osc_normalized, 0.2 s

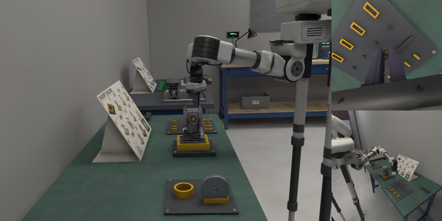R 586 -238 948, 1 -1 -100, 59 81 0, 9. Base. Camera 666 1247 1290, 5 -97 -23, -100 -4 -4

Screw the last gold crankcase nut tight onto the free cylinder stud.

[-0.001, 0.214, 0.094, 0.004, 0.007, 0.502, 0.87, 0.000, 0.000, 0.000]
